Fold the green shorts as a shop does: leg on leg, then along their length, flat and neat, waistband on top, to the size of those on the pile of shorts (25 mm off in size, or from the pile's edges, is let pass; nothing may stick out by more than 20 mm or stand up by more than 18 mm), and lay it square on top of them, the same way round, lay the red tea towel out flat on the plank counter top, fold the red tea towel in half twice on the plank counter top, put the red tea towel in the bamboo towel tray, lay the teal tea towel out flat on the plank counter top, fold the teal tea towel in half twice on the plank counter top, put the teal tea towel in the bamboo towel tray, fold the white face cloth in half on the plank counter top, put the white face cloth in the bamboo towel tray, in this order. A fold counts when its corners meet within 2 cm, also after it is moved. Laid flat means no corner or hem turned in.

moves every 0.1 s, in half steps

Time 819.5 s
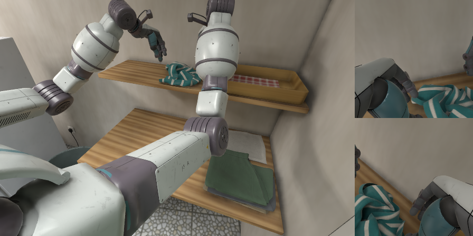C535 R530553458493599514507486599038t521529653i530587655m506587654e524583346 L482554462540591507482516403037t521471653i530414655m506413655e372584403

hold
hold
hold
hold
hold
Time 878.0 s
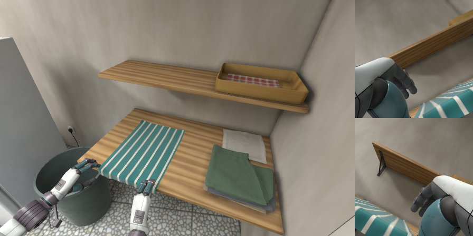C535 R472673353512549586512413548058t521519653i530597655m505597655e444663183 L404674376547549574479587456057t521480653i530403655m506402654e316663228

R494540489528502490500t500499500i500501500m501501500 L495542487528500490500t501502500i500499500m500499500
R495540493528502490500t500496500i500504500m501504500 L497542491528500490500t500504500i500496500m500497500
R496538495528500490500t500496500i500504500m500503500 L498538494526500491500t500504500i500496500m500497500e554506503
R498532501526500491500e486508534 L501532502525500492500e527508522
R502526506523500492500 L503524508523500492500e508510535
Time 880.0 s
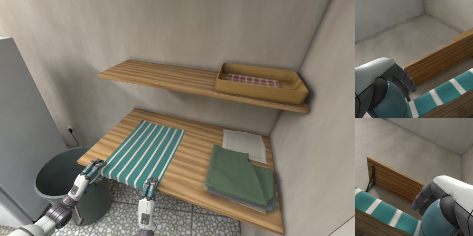C535 R476682365516517597501402517068t521514653i530602655m506602655e437668205 L408683388550517585489598486068t521486653i530398655m506398654e333668242

R499470498t501503500i500498500m500498500 L499472496t500498500i500502500m500502500
R495474485t501504500i500499500m500499500 L495474485t500496500m500501500
R493484481t501508500i500496500m500498500 L493482481t500492500i500504500m500502500
R497492484t500501500i500497500m500497500 L495492485t500497500i500502500m500503500
R499492490500500500500t500502500i500499500m500499500 L495492491500500500500m500501500
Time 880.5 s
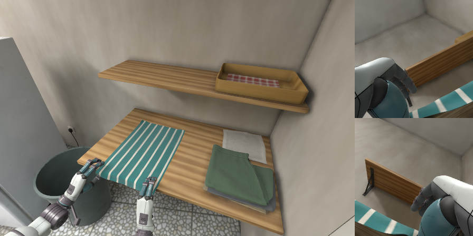C535 R475676362516518597501402518061t522517653i530599655m506599655e436667201 L407678385550518585489598486061t522482653i530401655m506401654e331667238

R498494494498500501500t500506500i500497500m500497500 L496492495498500501500t500495500i500504500m500502500
R498494494t500507500i500496500 L498492494t500494500i500505500m500502500
R499492496498500501500t500507499i500495499m500497499 L499494496498500501500t500493499i500505499m500503499
R501492497498500501500t500499500i500498500m500498500 L499492498498500501500t500501500i500501500m500501500
R500492500498500501500t500501500i500496500m500495500 L500492500498500501500t500499500i500503500m500504500
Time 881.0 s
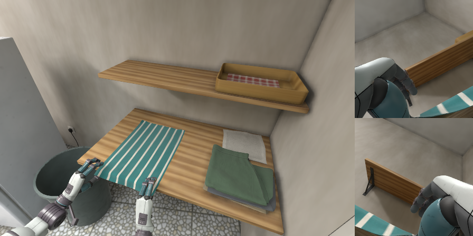C535 R475675361516520597502402520051t522523653i530594654m506595654e436667199 L407676385550520584488598484052t522477653i530406654m506403654e330667237

R500492500498500501500t500502500i500496500 L500492500498500501500t500497500i500504500
R500494500i500495500m500495500 Lt500496500m500505500
R502496499t500501500i500499500m500499500 L500496500i500503500m500505500
Rt500506499i500496499m500498499 L500498500t500501500i500499500m500499500
Rt500501500i500499500m500498500 Lt500495499i500503500m500501500
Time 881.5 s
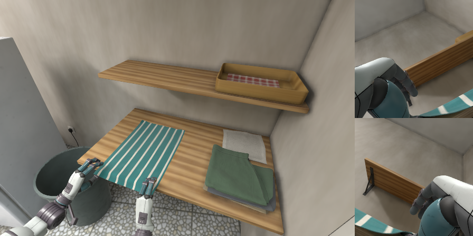C535 R475674361516520597502402520040t522528652i530588654m506590654e436667198 L407675385550521584488598483044t522474653i530410654m506408654e329667236

Rt500502500i500498500 Lt500499500i500501500m500501500
Rt500508499i500494499m500497500 Lt500497500
Rt500500501i500500501m500501500 Lt500492498i500505499m500503499
Rt499497501i500503501m500500501 Lt500501500i500499500m500500501
Li500499501m500501501
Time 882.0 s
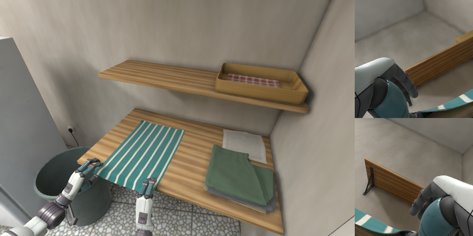C535 R475674361516520597502402520039t521529653i530588655m506589655e436667198 L407675385550520584488598483037t522469652i530413654m506411654e329667236

Rt500498500
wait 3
R499502498498500501500t500502500i500497500m500498499 L499502498498500501500t500498501i500502500m500502500
R499504498t500504499i500496499 L499504498t500498500i500503499m500502499
R499504498t500501500i500498500m500498500 L499504498t500492499i500507499m500504499
R499506498t500503500i500496500m500495500 L500506500t500497500i500504500m500503500
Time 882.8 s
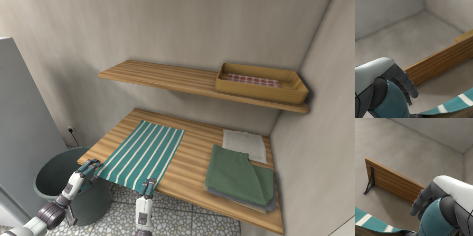C535 R475674361516521596503402521036t521530653i530586654m506587654e436667198 L407675384550521584488598482034t522469653i530415654m506414654e329667236

R499506498498500501500t500503500i500496500 L498506501498500501500t500497500i500504500m500504500
R500506500t500504500i500494500m500495500 L497506499t499500500i499500500m500501500
R500504500t500504500i500495500m500496500 L499504498t500493499i500504499m500502499
R499506498498500501500i500495500m500495500 L499506498t500498500i500502500m500502500
R499506498t500503500i500496500m500496500 L500506500498500501500t500497500i500503500m500504500
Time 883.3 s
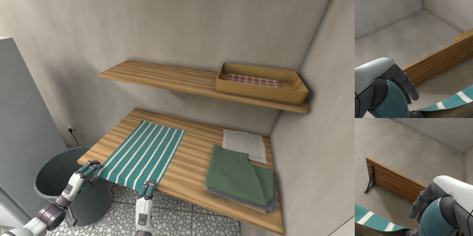C535 R475676360516522596503403522024t522535653i530578655m506579654e436667197 L406677384550522584488598482024t522463653i530420654m506418654e329667236

R499506498t500504500i500496500m500495500 L499506498t500498501i500503501
Ri500496500m500496500 L499504498i500504500m500504500
R501504497498500501500t500504500i500496500m500495500 L499506498t500496500i500505500m500504500
R502506499t500504500i500496500 L500506500498500501500t500495500i500505500m500504501
R500506500t500504500i500496500m500496500 L500506500t500495500i500505500m500504500
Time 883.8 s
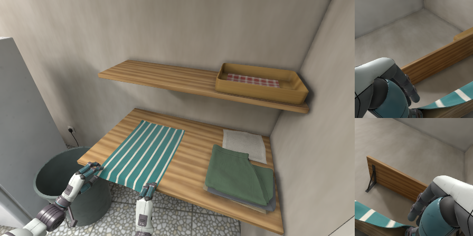C535 R475677360516524596503403523012t522540653i530572655m506572655e436667197 L406678384550523583487597480014t522459653i530426655m506424654e328667236

R500506500t500504500i500494500m500495500 L497504499t500495500i500505500m500505500
R499504498498500501500t499504500i500494500m500495500 L497506499t500495500i500505500m500505500
Rt499504500i500494500m500495500 Lt500495500i500505500m500505500
Rt500504500i500494499m500495500 Lt500495500i500506500m500505500
Rt500504500i500495499m500494500 Lt499495500i500506500m500505500
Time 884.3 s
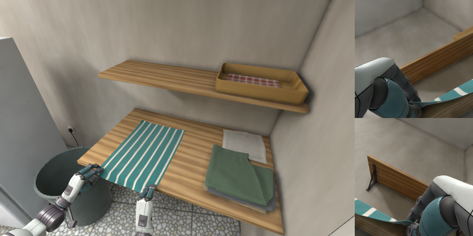C535 R475678360516524596504403524000t521545653i530565655m506565655e436667196 L406679384550524583487597480000t522453654i530433655m506432655e328667235

Rt500505500 Lt499494500i500507499m500505500
Rt500506500i500496499 Lt500492499m500505500
R500502500t501507498i500494498m500496498 Lt501494498m500501499
Rt501515495i499489496m501494497 Lt502486495i499510496m500503498
Rt502521493i499484494m501492496 Lt502479493i499514495m500505497
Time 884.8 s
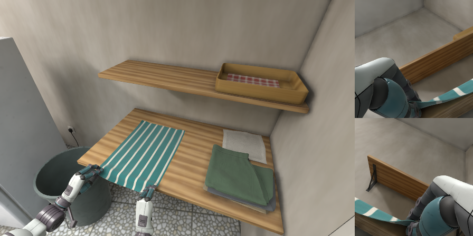C535 R475678360516524596504403524000t521546654i530564655m506562656e436666196 L406679384550524583487597480000t520453655i530437655m506436654e328667236

Rt502522493 Lt503475491i499515494m500506497
hold
Rt502521492 Lt503476492m501505498
hold
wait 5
R500494500 L500494500498500501500
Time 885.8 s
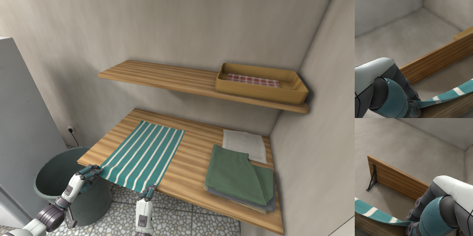C535 R475678360516524596503403524000t522546654i532561655m506562656e436666196 L406679384550524583487597480000t520451654i530436655m506437654e328667235

R500486500498500501500 L500486500
R500476500496500501500 L500476500496500501500
R500470500 L502468499496500501500
R500462500497500503500 L502462499494500502500
R501460502495500504500 L502460499494500502500
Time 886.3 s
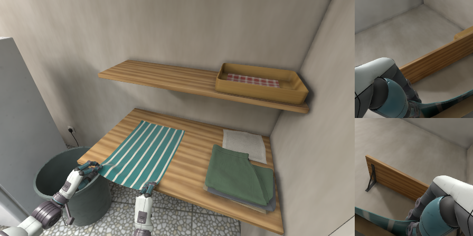C535 R475671360515528595505404527000t522546654i532561655m506561655e437666194 L406672384550528582486596476000t520451654i530436655m506437654e326666234

R501456504492500503500 L501456502492500503500
R502458506491500503500 L502458506492500503500
R502460506492500503500 L503460508492500503500
R502466506494500502500 L503466508494500502500
R502474506496500501500 L502474506494500502500
